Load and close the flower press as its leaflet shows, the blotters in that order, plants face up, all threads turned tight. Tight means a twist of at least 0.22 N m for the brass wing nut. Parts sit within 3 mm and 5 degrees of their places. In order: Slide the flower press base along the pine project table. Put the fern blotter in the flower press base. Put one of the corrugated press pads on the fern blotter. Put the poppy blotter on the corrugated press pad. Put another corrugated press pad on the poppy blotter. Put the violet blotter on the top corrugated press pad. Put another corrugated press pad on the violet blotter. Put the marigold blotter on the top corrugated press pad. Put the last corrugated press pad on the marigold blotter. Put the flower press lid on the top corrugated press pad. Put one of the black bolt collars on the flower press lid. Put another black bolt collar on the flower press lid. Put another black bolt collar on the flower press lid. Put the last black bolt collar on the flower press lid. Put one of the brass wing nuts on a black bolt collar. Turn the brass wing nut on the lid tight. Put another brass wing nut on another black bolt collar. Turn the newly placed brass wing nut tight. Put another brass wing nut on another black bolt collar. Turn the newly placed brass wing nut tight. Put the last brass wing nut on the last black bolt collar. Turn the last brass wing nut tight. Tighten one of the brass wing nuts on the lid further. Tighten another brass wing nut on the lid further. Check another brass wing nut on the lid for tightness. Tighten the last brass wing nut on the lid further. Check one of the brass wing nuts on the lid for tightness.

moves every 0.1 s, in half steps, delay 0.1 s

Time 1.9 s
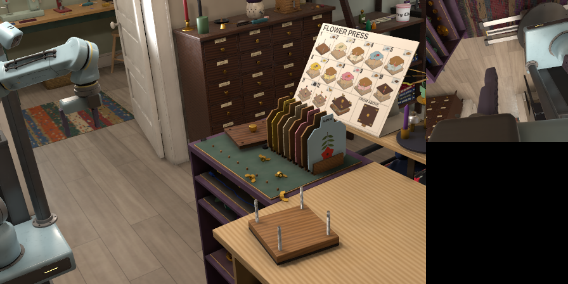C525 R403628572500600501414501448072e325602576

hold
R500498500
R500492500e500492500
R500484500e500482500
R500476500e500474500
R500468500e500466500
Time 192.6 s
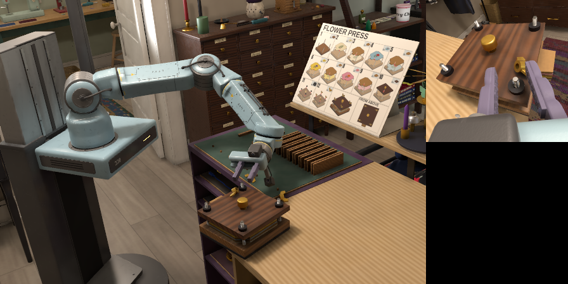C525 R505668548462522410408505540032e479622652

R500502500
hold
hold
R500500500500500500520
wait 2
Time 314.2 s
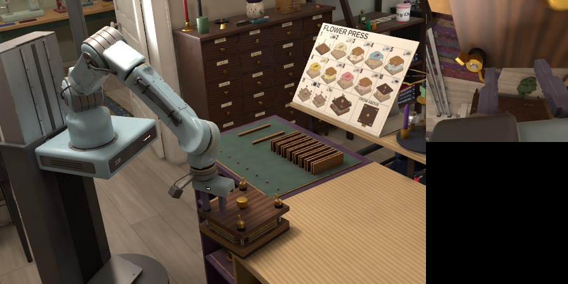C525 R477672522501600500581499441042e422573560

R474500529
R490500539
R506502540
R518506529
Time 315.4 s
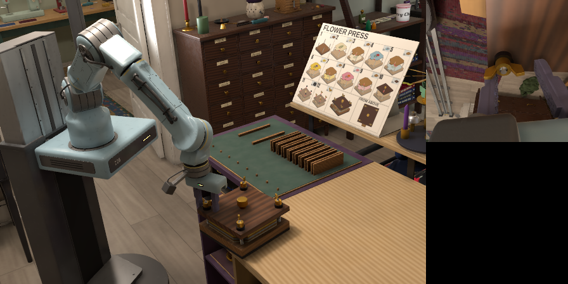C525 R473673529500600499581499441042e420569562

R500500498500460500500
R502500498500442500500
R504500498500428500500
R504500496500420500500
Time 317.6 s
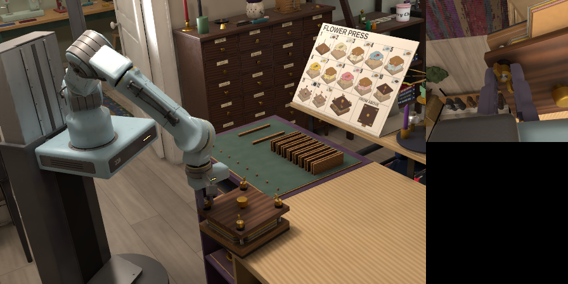C525 R475673529500600500584500554015e414574556

hold
R498500502500534500500
R498500504500568500500
R498500504500582500500
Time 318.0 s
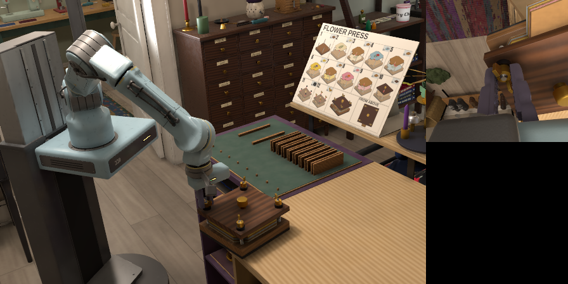C525 R475673529500600500589500545015e414573556

R498500504500584500500
R498500506500584500500
R500500506500582500500
R500500504500562500500
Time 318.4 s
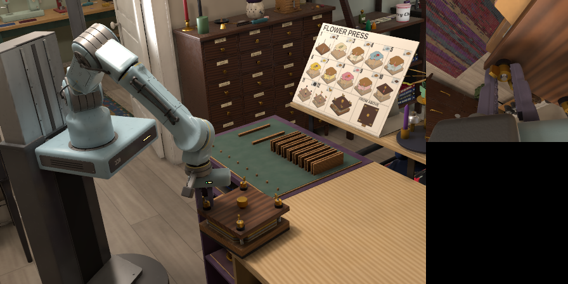C525 R474673530501600500599499486015e418570560

R500500502500542500500e502498504
R500500502500532500500
R500500502502530500500
R500500502502528500500
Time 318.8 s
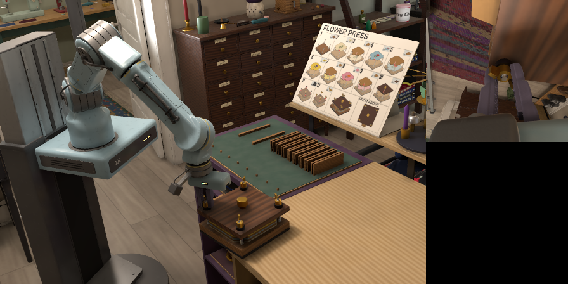C525 R475673531501600500588499452016e420569561

R500500502500528500500
R500500502500530500500
R500500500500532500500
R500500500500530500500
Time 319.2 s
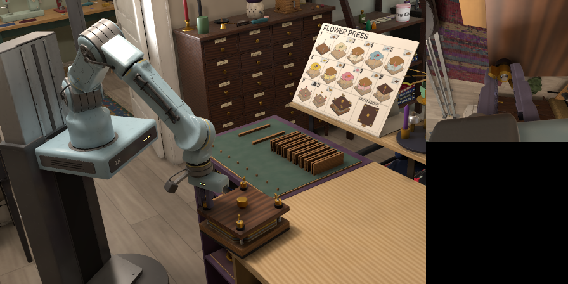C525 R475673531501600500577499436016e421569563

R500500500500530500500
R500500500500530500500
R500500500500530500500
R500500500500492500500
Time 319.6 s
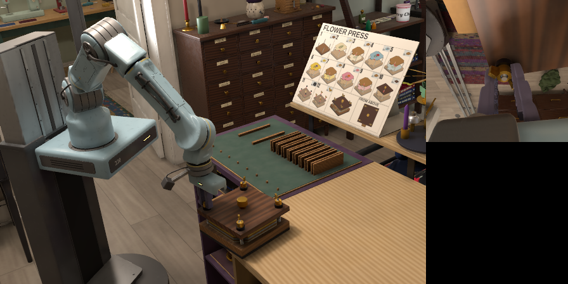C525 R475673531501600500562500422016e423568564

hold
hold
hold
hold
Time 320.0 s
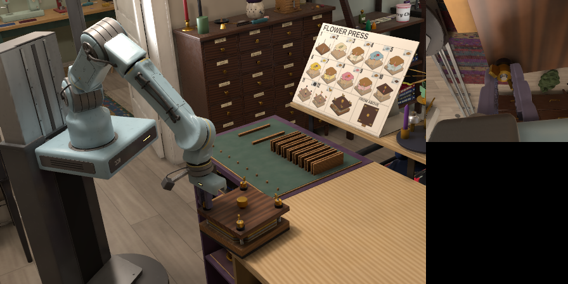C525 R475673531501600500565500424015e422568564

R500500500500510500500
R500500502500520500500
R500500502500524500500
R500500500500524500500
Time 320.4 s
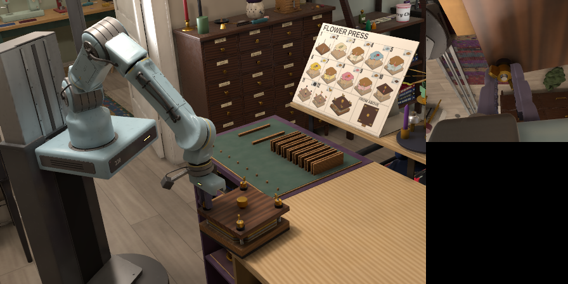C525 R475673531501600500559500419016e423568564

R500500500500520500500
R500500500500498500500
hold
hold
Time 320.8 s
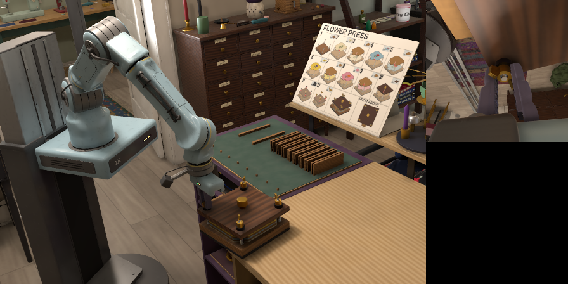C525 R475673532500600500555500416015e424568565

hold
hold
R500500500500500500514
hold
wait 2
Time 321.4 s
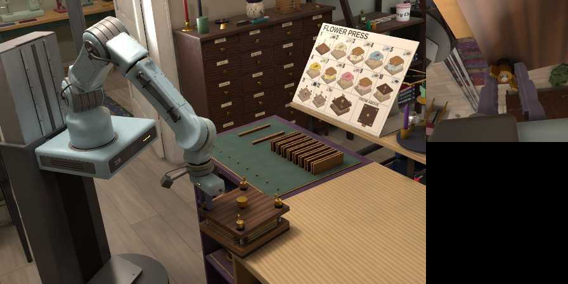C525 R475673532500600500555500416025e424568565

hold
hold
R500488500500496500504
R498476502500492500500
R496462504
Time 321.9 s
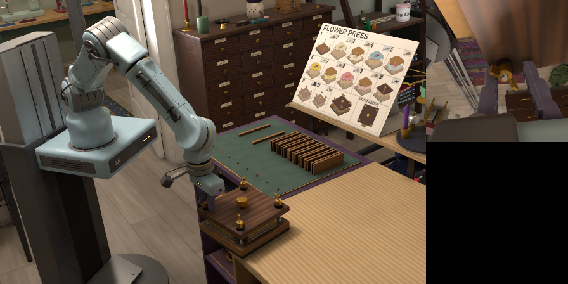C525 R475672532500600500556500417030e423568565

R498458506500502500500
R511470509500516500500
R525486517502534502500
R546492532502564504500
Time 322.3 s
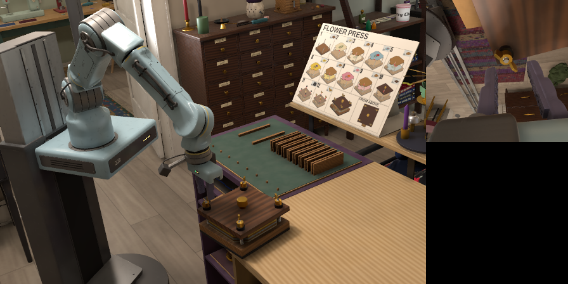C525 R476665533501600500554500416034e422563568

R562492545500590504500
R573496552498598502500
R575504552498596502500
R571512550498592500500
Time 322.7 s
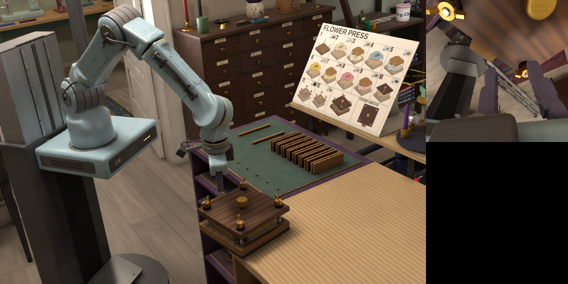C525 R488663542499600501496501400034e434563577

R567518549496584498500
R552516539498564498500
R535512526498542498500
R517506511500522498500
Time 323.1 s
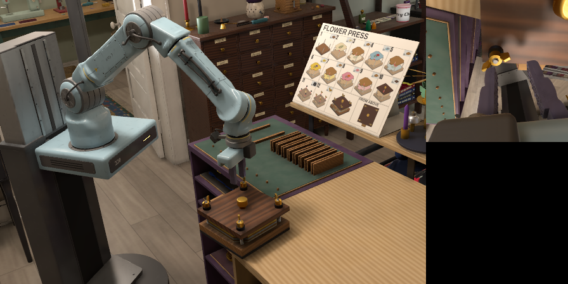C525 R502666552500600500440500420034e447567587

R504502504500506500500
hold
R500500500500500500500
hold
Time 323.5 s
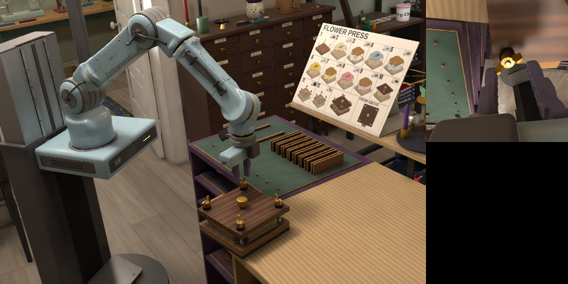C525 R504667554500600500432500426034e449568589

hold
R500500498500508500500
R502498498500520500500
R502496498500530500500
R504496496500538500500
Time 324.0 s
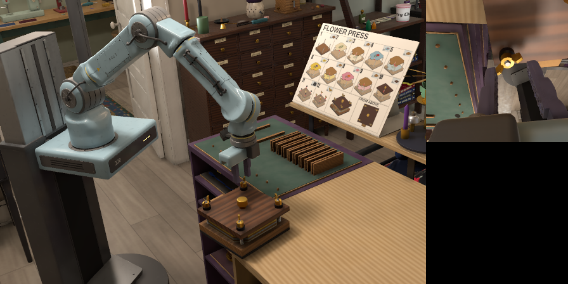C525 R505667554500600500427500432034e449568590

R504496496500542500500
R502502496500540500500
R500518496500528500500
R498534496500514500500
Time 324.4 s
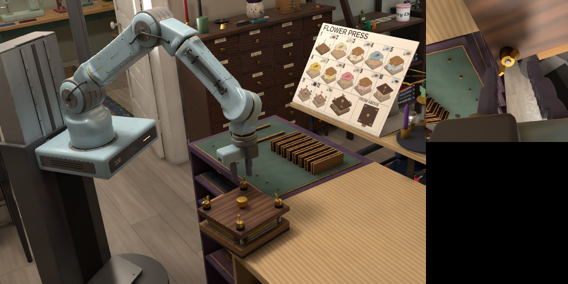C525 R505667553500600500409500458034e452569592

R496534496
R492520496
R494508498
hold
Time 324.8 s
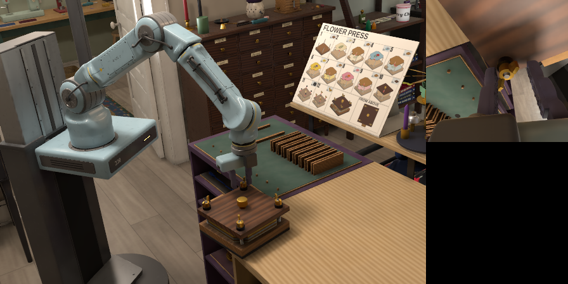C525 R504673552500600500408500462034e452571591

hold
R500500500500500500466
hold
hold
hold
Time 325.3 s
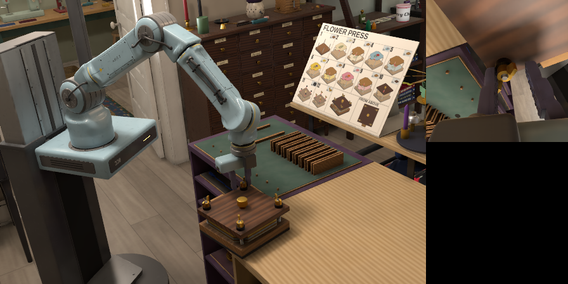C525 R504673552500600500408500462027e452571591

hold
hold
hold
hold
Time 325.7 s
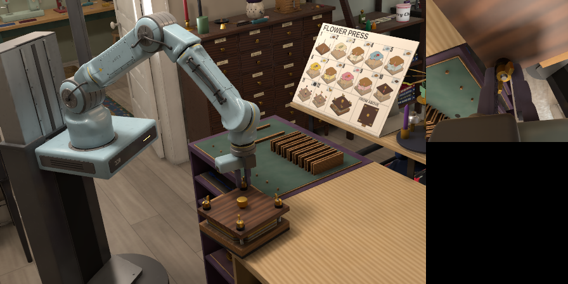C525 R504673552500600500408500462015e452571591

R502500498500534500500
R502500496500568500500
R502500496500580500500
R502500494500582500500
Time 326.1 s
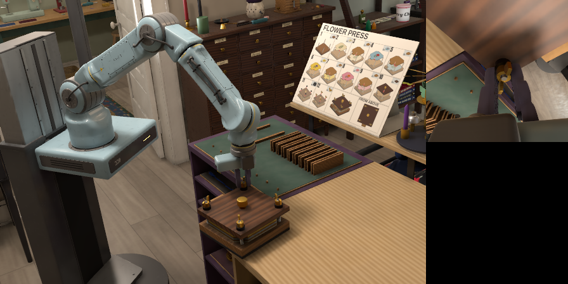C525 R504673551500600500401500486015e454572592

R500500494500584500500
R500500494500584500500
R500500494498582500500
R500500494498582500500e513508517
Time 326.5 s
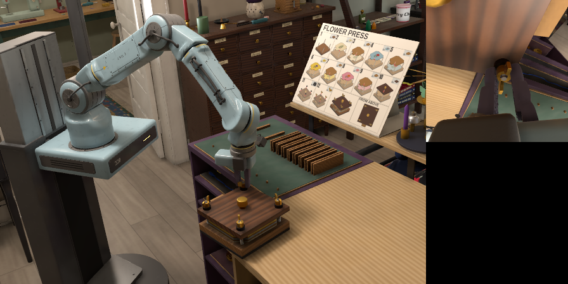C525 R504673550500600500411500546015e458574597

R498500494500582498500
R498500494500582498500
R498498494498584500500
R498498494498582500500
